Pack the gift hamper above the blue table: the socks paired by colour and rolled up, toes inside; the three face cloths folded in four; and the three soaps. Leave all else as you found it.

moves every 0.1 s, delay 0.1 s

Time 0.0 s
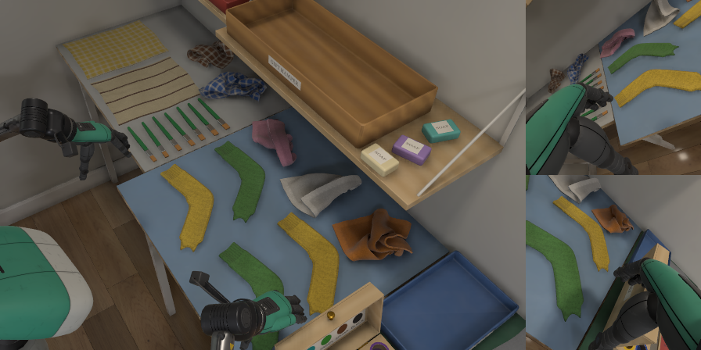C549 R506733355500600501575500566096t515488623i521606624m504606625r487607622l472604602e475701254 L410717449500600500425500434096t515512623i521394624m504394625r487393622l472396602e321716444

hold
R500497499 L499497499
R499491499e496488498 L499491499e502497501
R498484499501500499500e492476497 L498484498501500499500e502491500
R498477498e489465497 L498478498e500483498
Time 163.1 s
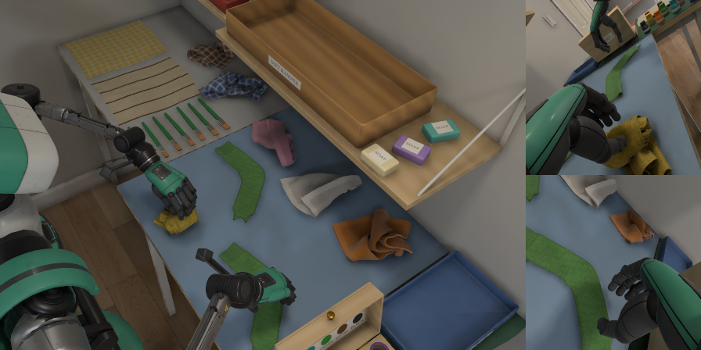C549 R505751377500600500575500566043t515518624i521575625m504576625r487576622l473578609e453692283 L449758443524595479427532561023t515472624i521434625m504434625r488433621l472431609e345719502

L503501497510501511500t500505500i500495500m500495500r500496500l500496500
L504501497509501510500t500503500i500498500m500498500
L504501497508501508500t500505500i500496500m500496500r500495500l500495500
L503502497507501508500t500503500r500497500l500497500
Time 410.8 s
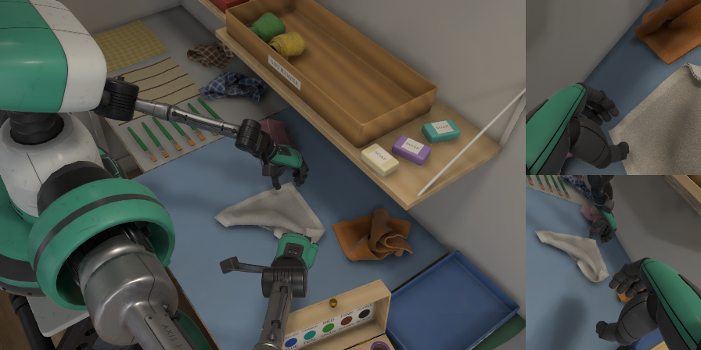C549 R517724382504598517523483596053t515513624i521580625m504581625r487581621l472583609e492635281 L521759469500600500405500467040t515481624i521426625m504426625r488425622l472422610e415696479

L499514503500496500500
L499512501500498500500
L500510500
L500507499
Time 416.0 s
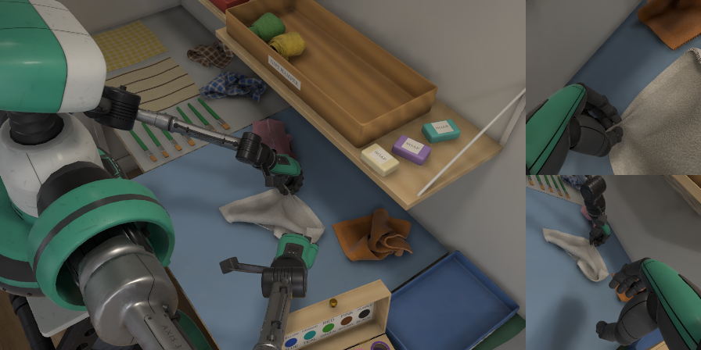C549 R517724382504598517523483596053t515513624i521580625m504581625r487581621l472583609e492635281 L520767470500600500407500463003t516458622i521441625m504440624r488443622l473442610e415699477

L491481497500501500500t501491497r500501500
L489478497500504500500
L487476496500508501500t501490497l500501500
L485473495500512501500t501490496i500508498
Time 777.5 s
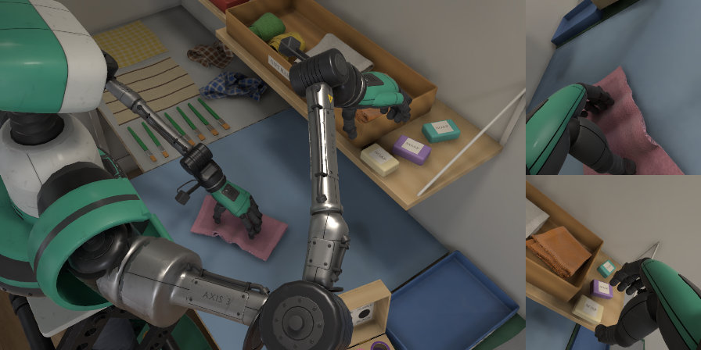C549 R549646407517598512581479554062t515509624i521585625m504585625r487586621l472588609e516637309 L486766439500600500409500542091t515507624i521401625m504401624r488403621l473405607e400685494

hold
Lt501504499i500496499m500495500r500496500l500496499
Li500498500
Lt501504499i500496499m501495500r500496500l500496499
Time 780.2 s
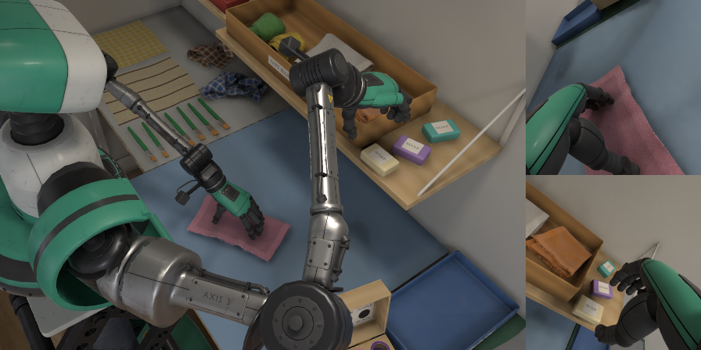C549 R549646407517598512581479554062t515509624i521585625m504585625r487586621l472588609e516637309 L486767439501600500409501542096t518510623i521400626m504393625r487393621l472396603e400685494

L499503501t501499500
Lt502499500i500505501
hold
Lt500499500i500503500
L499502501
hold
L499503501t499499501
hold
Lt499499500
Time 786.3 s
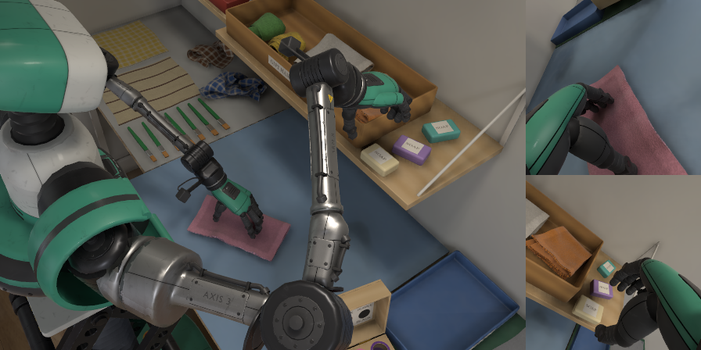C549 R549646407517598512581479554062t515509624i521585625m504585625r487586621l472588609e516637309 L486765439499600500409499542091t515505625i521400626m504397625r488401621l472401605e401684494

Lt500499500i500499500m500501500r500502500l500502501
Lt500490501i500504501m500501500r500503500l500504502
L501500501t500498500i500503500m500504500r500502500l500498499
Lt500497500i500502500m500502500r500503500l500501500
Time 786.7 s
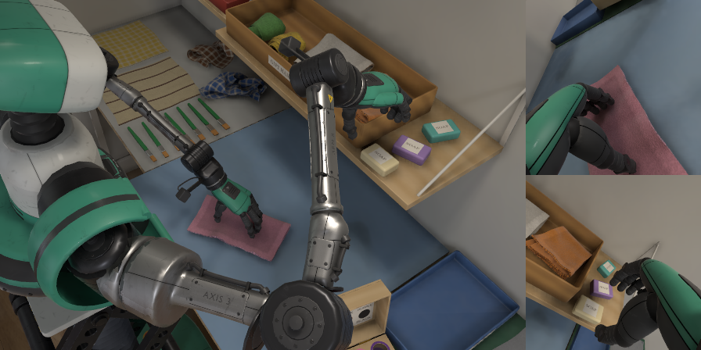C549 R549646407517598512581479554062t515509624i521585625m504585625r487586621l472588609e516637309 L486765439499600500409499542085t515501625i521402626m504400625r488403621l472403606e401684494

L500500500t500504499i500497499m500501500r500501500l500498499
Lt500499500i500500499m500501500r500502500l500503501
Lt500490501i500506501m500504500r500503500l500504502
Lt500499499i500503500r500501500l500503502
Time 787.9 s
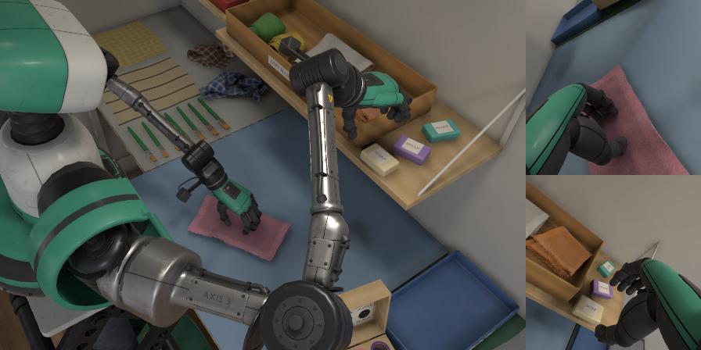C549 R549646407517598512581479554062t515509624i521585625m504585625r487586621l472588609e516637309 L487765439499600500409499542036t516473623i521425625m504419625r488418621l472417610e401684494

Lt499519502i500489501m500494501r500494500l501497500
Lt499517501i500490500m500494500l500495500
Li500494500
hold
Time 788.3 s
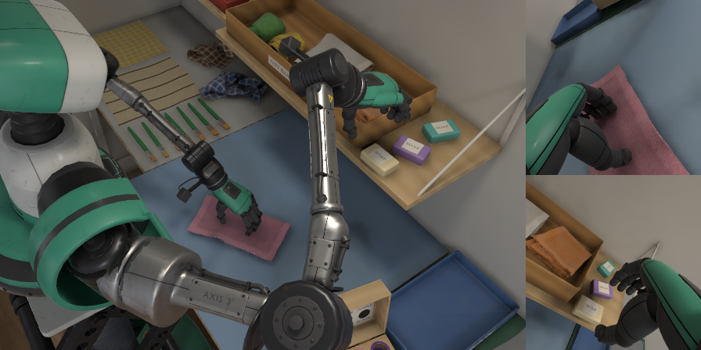C549 R549646407517598512581479554062t515509624i521585625m504585625r487586621l472588609e516637309 L487765439499600500409499542064t515493624i521413625m504413625r488412621l472411609e401684494

Lm500499500
Lt500498500i500503500m500502500r500502500l500502500
Lt500494500i500503500m500501500r500506500l500506500
Lt500498500i500501500m500501500r500502500l500501500
Lt500496500i500502500m500502500r500504500l500503500
Lt501491500i500505500m500504500r500504500l500504500
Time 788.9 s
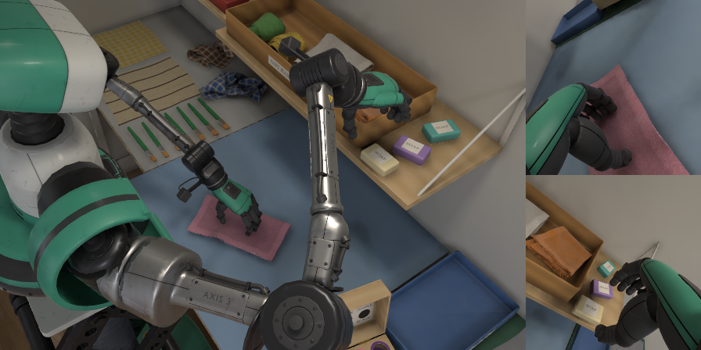C549 R549646407517598512581479554062t515509624i521585625m504585625r487586621l472588609e516637309 L487765439499600500409499542061t515490624i521415625m504414625r488416621l472414609e401684494

Lt501483499i500509500m500505500
L500499501t501478496i500513499m500508499r500504500l500504500
Lt501482496i500512498m500509499r500506500l500506500
L501500500t500493499i500508499m500508500r500509500l500508500
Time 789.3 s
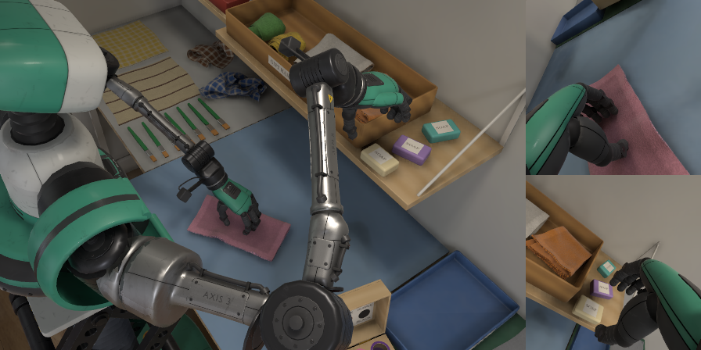C549 R549646407517598512581479554062t515509624i521585625m504585625r487586621l472588609e516637309 L487765439499600500409499542037t516474623i521424625m504420625r488420621l472419609e401684494

L501502500t500501501i500503500m500505500r500509500l500508500
L500503500t499519503i500490501m500496501r500496500l500495500
L499504500t499519502i500489501m500493501r500491500
Ll500492500
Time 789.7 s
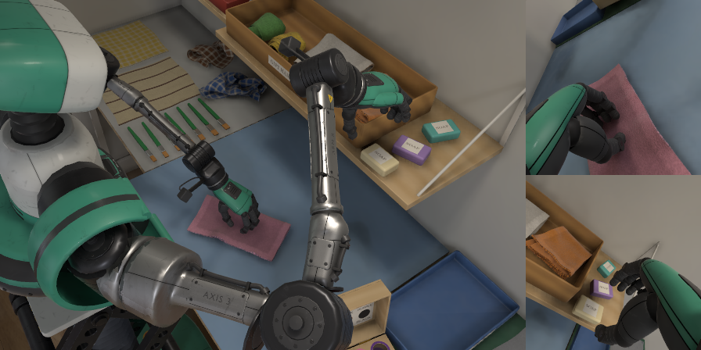C549 R550646407517598512581479554062t515509624i521585625m504585625r487586621l472588609e516637309 L487766439499600500409499542035t516476624i521426625m504425625r488426622l472423610e401684494

L500501500t499507501
L500500500t500505501i500496501m500497501
Lt500504501
Lt500503500m500497500
L500502500
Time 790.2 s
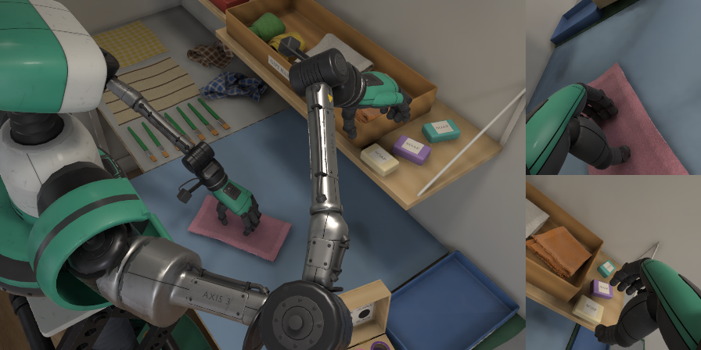C549 R549646407517598512581479554062t515509624i521585625m504585625r487586621l472588609e516637309 L487766439499600500409499542050t515487625i521421626m504421625r488420621l472418609e401684494

Lm500497500
Li501497500
L500502500
Lt500501500i501499500
L500502500t500498500i500501500m500499501r500505500l500505500
Lt501489499i500506499m500502500r500506500l500506500
Lt501480497i500510499m500505500l500505500
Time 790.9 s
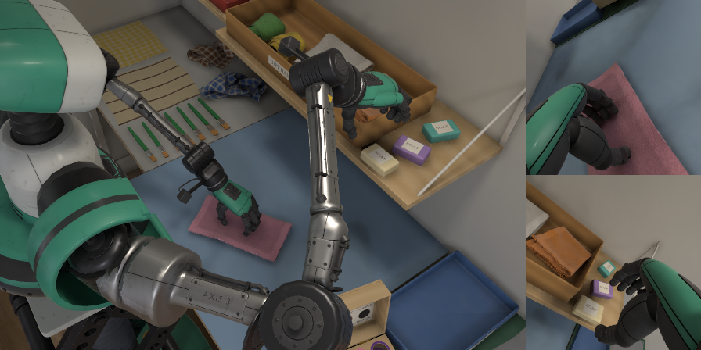C549 R549646407517598512581479554062t515509624i521585625m504585625r487586621l472588609e516637309 L487766439499600500409499542051t515487624i521421626m504421625r488421621l472419609e401684494

Lt502476495i499513498m500507499r500504500l500504500
Lt501481495i499512498m500508499r500505500l500505500
L499503501t500492499i500508499r500507500l500506500
Lt500502501i500503500m500504500r500507500l500506500
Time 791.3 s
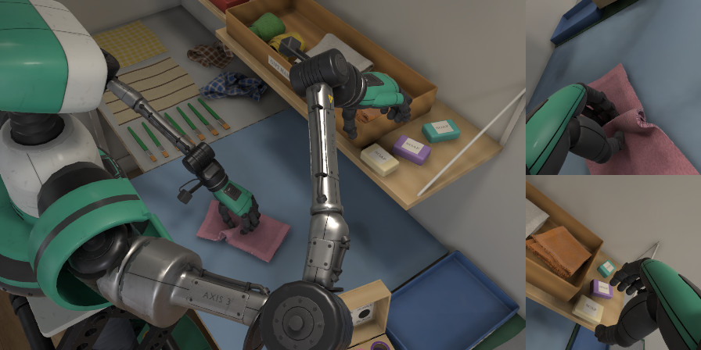C549 R550646407517598512581479554062t515509624i521585625m504585625r487586621l472588609e516637309 L487766439499600500409499542017t516463620i520433624m504428624r488428621l472426609e401684494

Lt499505503r500506500l500506500
Lt499506502m500502501
Lt499506502i500500501m500501501r500503500l501503500
L499503500t500505501i500499501m500500501r500501500l500501500
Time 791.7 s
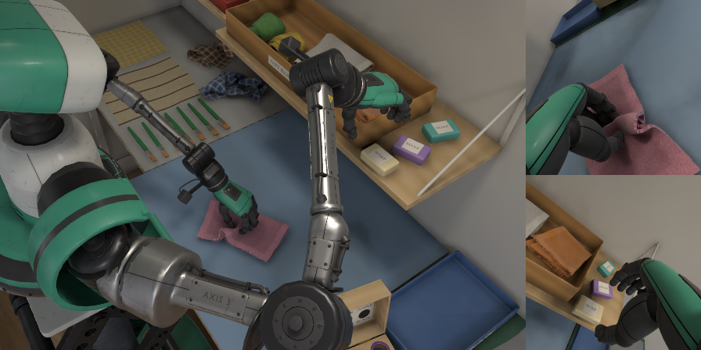C549 R549646407517598512581479554062t515509624i521585625m504585625r487586621l472588609e516637309 L487766439500600500409500542018t516467622i520436624m504432624r488436622l472434609e401684494

Lt500507502i501496501m500498501r500497500l500496500
Lt500509502i501493501m500496501r500493500l500492500
L498502501t500509501i500493501r500492500l500492500
Lt500508501i500493501m500496501r500495500
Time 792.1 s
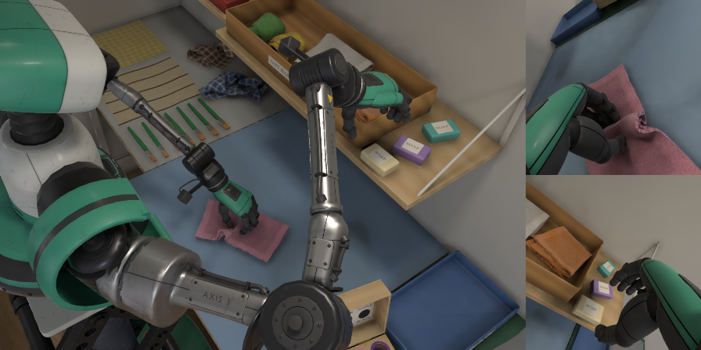C549 R549646407517598512581479554062t515509624i521585625m504585625r487586621l472588609e516637309 L487766439500600500409500542025t515472624i521433625m504431625r488431622l472429610e401685494

Lt500507501i500494501
Lt500506501i500494501m499497501
Lt500502500i500497500m499498500
Lt500496499i500501500m499500500r500506500l500505500
Lt501488498i500505499m500502500l500507500
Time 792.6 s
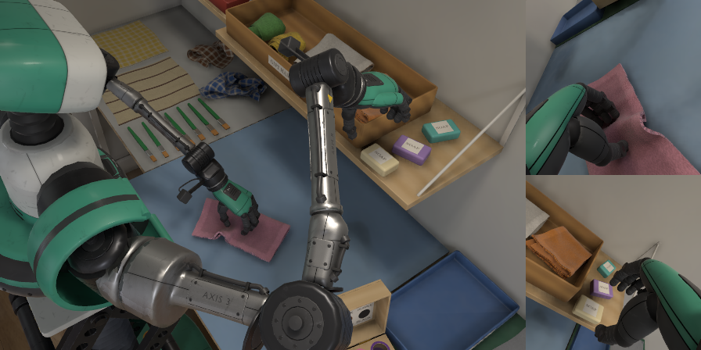C549 R549646407517598512581479554062t515509624i521585625m504585625r487586621l472588609e516637309 L487766439499600500409500542034t515478624i521429625m504429625r488429622l472427610e401684494

Lt501481496i500510498m500505499
Lt502478494i500512498m501506499
Li500509498m500505499r500502500l500502500
Lt501490496i500507498m500505499r500503500l500503500
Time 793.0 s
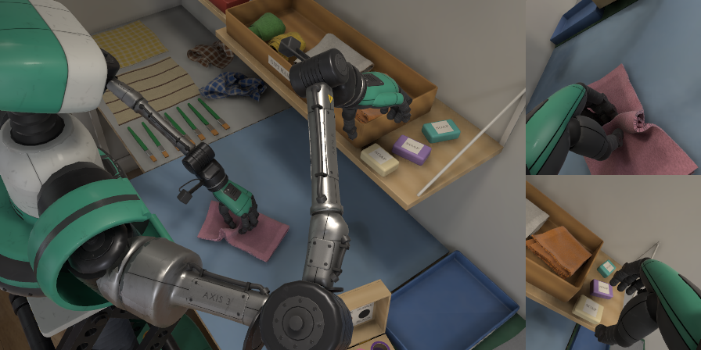C549 R549646407517598512581479554062t515509624i521585625m504585625r487586621l472588609e516637309 L487767439499600500409500542010t516460621i521437624m504434624r488435621l472433610e401684494

L499502500t501491497i500508498r500503500l500503500
Lt501491497m500504500r500503500l500503500
Lt501490497i500509498m500504500
L499503500r500502500l500502500
Lt501489496i499510498m500505499r500503500l500502500
Lt501488495i499510497
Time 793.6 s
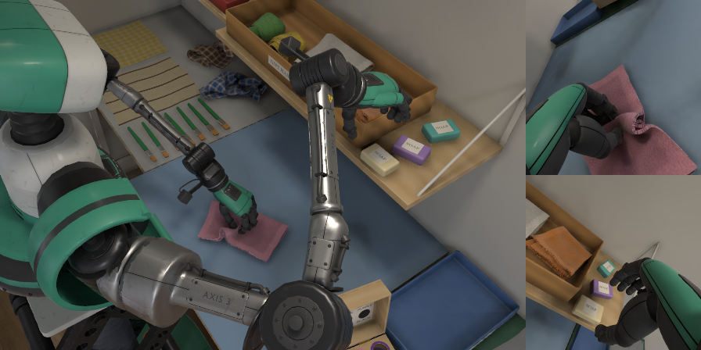C549 R549646407517598512581479554062t515509624i521585625m504585625r487586621l472588609e516637309 L487766439500600500409500542007t516460621i521439625m504437624r488440622l472438610e401685494

Lm500505499l501502500
Li500510497r500502500
L498502501t501488496
Lt501489496i500509497l500501500
L499503501t501491497r500502500
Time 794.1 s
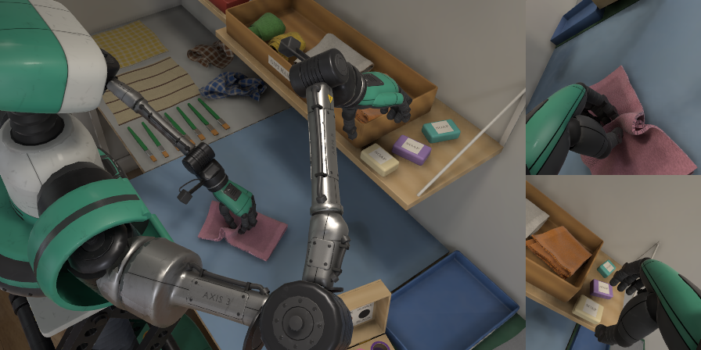C549 R549646407517598512581479554062t515509624i521585625m504585625r487586621l472588609e516637309 L487766439500600500409500542006t516459622i521439625m504438624r488441622l473440610e401684494

Lt500493498i500508498l500501500
Lt500496499i500506499m500503500
Lt500497500i500505499m500502500
Lt500499500i500504499l500501500
L498502501t499500500i500503499r500502500
L498500501t499501501m500501500
L499499501t499502501i500502500r500500499
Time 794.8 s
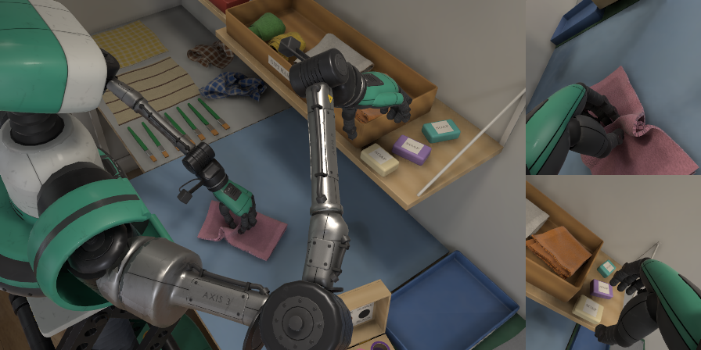C549 R549646407517598512581479554062t515509624i521585625m504585625r487586621l472588609e516637309 L487766439499600500409500542008t516462623i521439625m504438625r488443622l473441610e401684494

L499498501t499503501i500501500r500498499l500498500
L499498501t499509501i500495500m500496500r500491500l500491500
Lt499507501i500497500m500498500r500493500l500494500
L501499500t500508500i500496500m500496500r500493500l500493500
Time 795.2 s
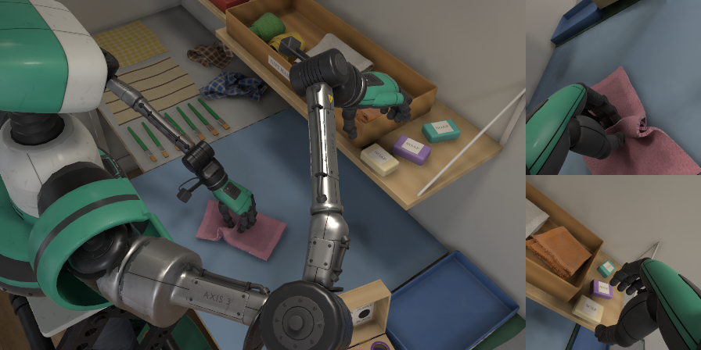C549 R549646407517598512581479554062t515509624i521585625m504585625r487586621l472588609e516637309 L487765439499600500409499542018t515469625i521436625m504436625r488437622l473435610e401684494

L501499499t500504500i500497500
L501499499t500505500i500495500m500495500r500495500l500495500
L501500499t500502500m500497500r500497500
L502500500t500504500i500496500m500495500r500495500l500495500
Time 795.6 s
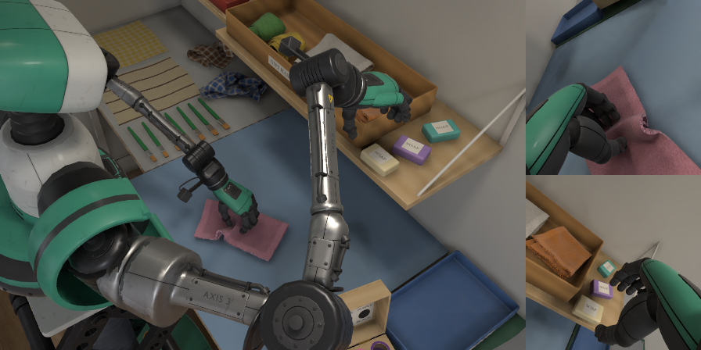C549 R549646407517598512581479554062t515509624i521585625m504585625r487586621l472588609e516637309 L487765439499600500409499542028t515474624i521432625m504432625r488431621l473430610e401684494

Lm500497500r500497500l500498500
L501500500t500505500i500496500m500495500r500496500l500495500
L501500499t500503500l500498500
L501500499t500505500i500495500m500496500r500496500l500495500
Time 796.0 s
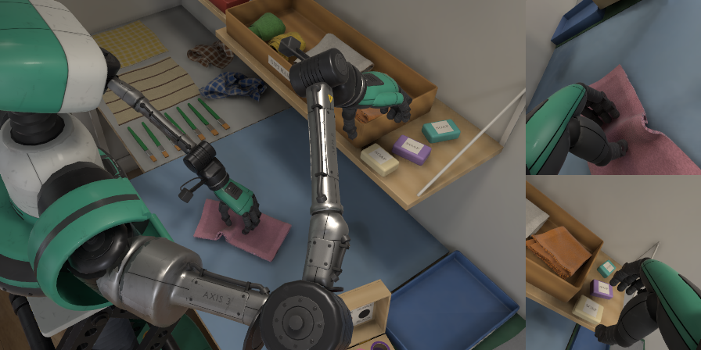C549 R549646407517598512581479554062t515509624i521585625m504585625r487586621l472588609e516637309 L488765439499600500409499542036t515479624i521428625m504427625r488427621l473425610e402684494

L502500499t500503500i500497500m500497500
Lt500505500i500495500m500496500r500495500l500495500
Lt500502500i500497500r500497500l500496500
L501499499t500505500i500495500m500495500r500496500l500496499
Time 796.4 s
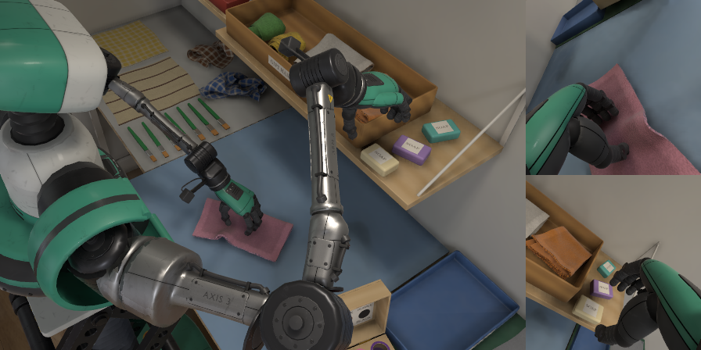C549 R549646407517598512581479554062t515509624i521585625m504585625r487586621l472588609e516637309 L488765439499600500409499542045t515483624i521423625m504423625r488422621l473420610e402684494

L502499499t500502500i500497500l500497500
Lt500505500i500496500m500495500r500496500l500496500
L501500500l500495500
L501500500t500506500i500495500m500496500r500495500
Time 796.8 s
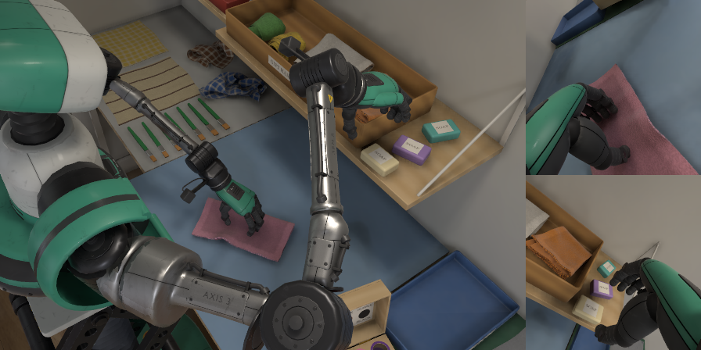C549 R549646407517598512581479554062t515509624i521585625m504585625r487586621l472588609e516637309 L489765439499600500409499542054t515487624i521419625m504418625r488418621l472414609e403684493

L501500499t500508500i500492500m500493500r500492500l501498500
L501500499
L501501500l500498500
L500501500l499497499
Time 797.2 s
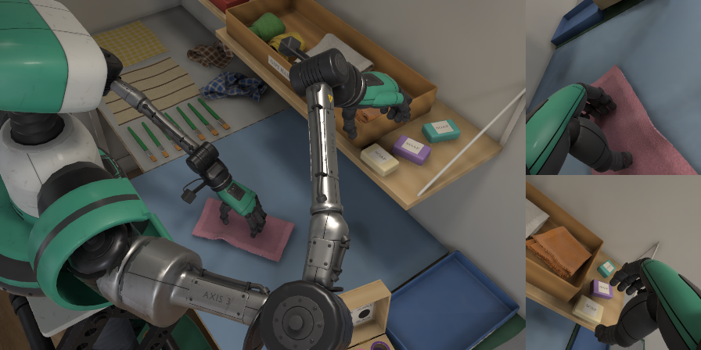C549 R549646407517598512581479554062t515509624i521585625m504585625r487586621l472588609e516637309 L490765438499600500409499542068t514495624i521411625m504411625r487410621l473411609e404685493

hold
hold
L500500500500499500500
L501499500500497499500
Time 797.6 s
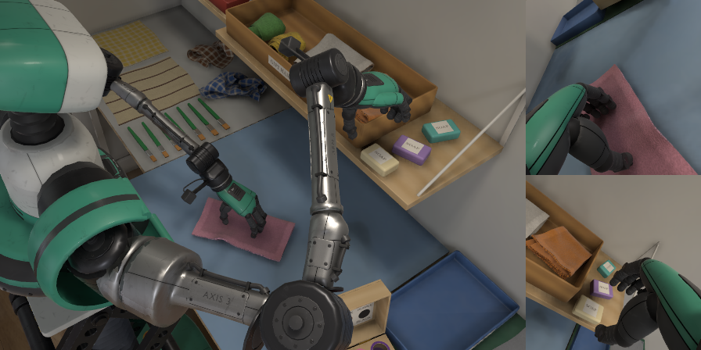C549 R549646407517598512581479554062t515509624i521585625m504585625r487586621l472588609e516637309 L489765438499600500409499542069t514495624i521411625m504411625r487410621l473412609e403685493

L501497500501495499500
L501498501501495499500
L502500500500495499500
L502502500
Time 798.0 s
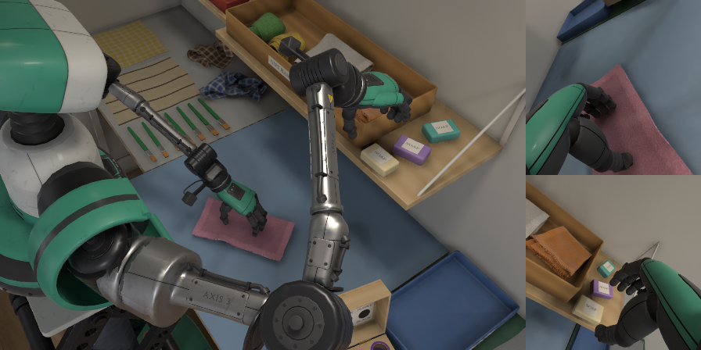C549 R549646407517598512581479554062t515509624i521585625m504585625r487586621l472588609e516637309 L490765439501600500406500535069t514495624i521411625m504411625r487410621l473412609e402687492

L501503500
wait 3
Lt501501500
L500501500m501499501
L500502500
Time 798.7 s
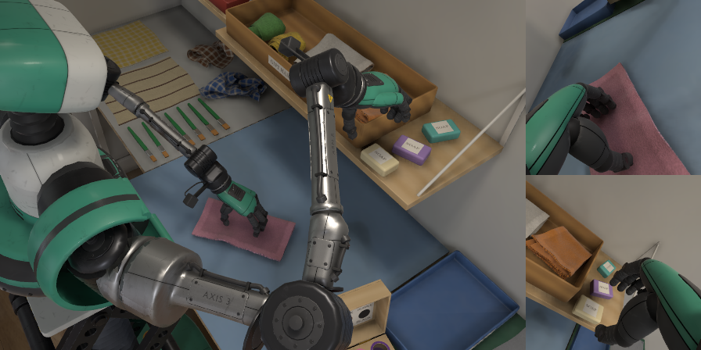C549 R549646407517598512581479554062t515509624i521585625m504585625r487586621l472588609e516637309 L490766439501600500406501535070t515496624i521411625m504411625r487410621l473412609e402687492

hold
L499502500
hold
Lt500496500i500502500m500501499r500505500l500502500
L500502500t500487500i500507500m500504499r500506500
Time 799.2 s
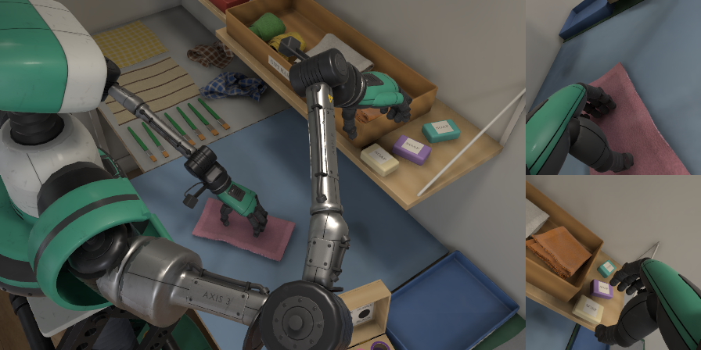C549 R549646407517598512581479554062t515509624i521585625m504585625r487586621l472588609e516637309 L490766439501600500406501535070t515496624i521411625m504411626r487410621l473412609e402688492

L500503500t501478498i500512500m500506499l499501499
Lt501478498i500512500m500507500r500504500l499500499
L499502500t501488498i500509499m500508500r500507500l499503498
Lt500496500i500507499m500508500r500510500l499506498
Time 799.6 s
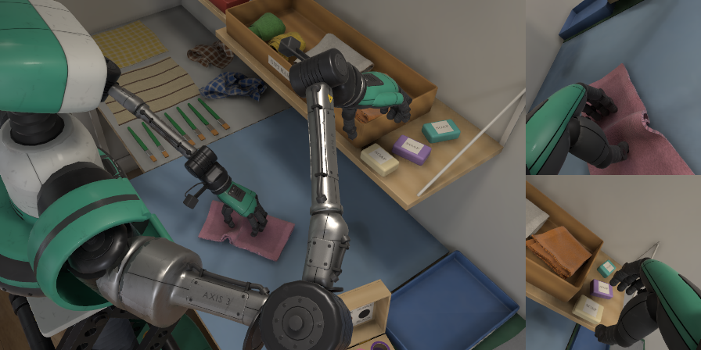C549 R549646407517598512581479554062t515509624i521585625m504585625r487586621l472588609e516637309 L491766439501600500406501535044t516477623i521420625m504416624r488416621l473418611e402688492

Lt500501500i500504499m500505500r500507500l499505499
Lt500508502i500498501m500499501r500499500l499497500
Lt499515502i500492501m500494501r500492500l500494500
Lt499516501i500491501m500493501r500491500l501493499
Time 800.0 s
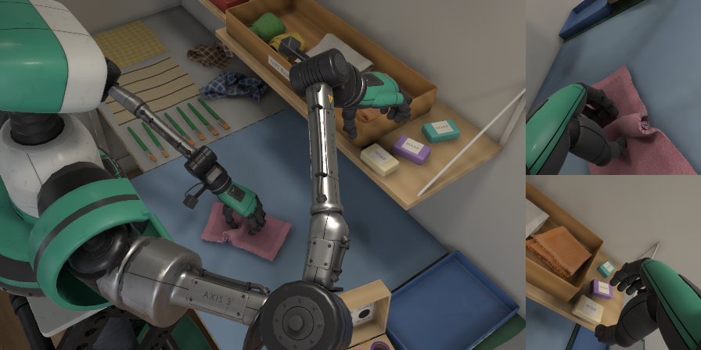C549 R549646407517598512581479554062t515509624i521585625m504585625r487586621l472588609e516637309 L491766439501600500406501535039t516477624i521424625m504422625r488423622l472421610e402688492

Lt500514500i500492500m500494500l500494499
Lt500510500i500494500m500495500
Lt500507500
Li500497500
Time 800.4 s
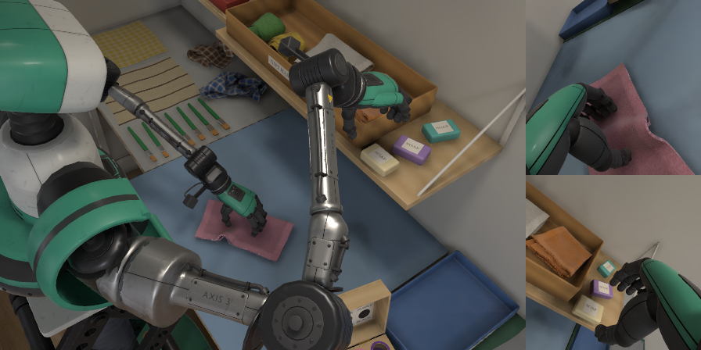C549 R549646407517598512581479554062t515509624i521585625m504585625r487586621l472588609e516637309 L490766439501600500406501535063t515493624i521415625m504415625r487415622l472414609e402688492

Lt500496500i500501500m500500501r500505500l500504500
L499503500t501485499i500507500m500503500l500505500
Lt501477497i500511499m500506499
Lt502476496i500513499m500508499r500503500l500502500
